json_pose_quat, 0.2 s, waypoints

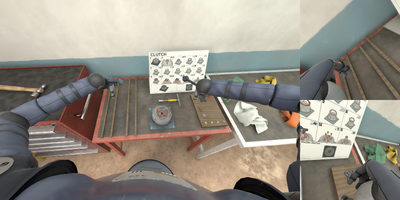R 569 -261 914, 0 1 -100, 81 -59 -1, 14, tips 15 27 124, 15 68 126, 6 43 74, -10 40 66, -21 39 59. L 561 277 929, 0 0 -100, -99 -15 0, 84, tips 15 3 125, 24 -97 126, 6 -97 125, -10 -40 66, -22 -39 60. Base. Camera 123 6 1475, 58 5 -82, 8 -100 0
{"right": {"position": [0.569, -0.261, 0.914], "rotation": [0.005, -0.891, -0.455, -0.002], "gripper": 0.014, "thumb": [0.015, 0.027, 0.124], "index": [0.015, 0.068, 0.126], "middle": [0.006, 0.043, 0.074], "ring": [-0.010, 0.040, 0.066], "little": [-0.021, 0.039, 0.059]}, "left": {"position": [0.561, 0.277, 0.929], "rotation": [0.001, 0.757, -0.653, 0.001], "gripper": 0.084, "thumb": [0.015, 0.003, 0.125], "index": [0.024, -0.097, 0.126], "middle": [0.006, -0.097, 0.125], "ring": [-0.010, -0.040, 0.066], "little": [-0.022, -0.039, 0.060]}, "base": [0.000, 0.000, 0.000]}

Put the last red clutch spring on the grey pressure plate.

{"right": {"position": [0.599, -0.309, 0.912], "rotation": [0.002, -0.891, -0.453, -0.002], "gripper": 0.013, "index": [0.015, 0.067, 0.126], "ring": [-0.010, 0.040, 0.065], "little": [-0.022, 0.039, 0.060]}, "left": {"position": [0.560, 0.277, 0.928], "thumb": [0.015, 0.002, 0.125], "index": [0.024, -0.096, 0.126], "little": [-0.022, -0.039, 0.059]}}
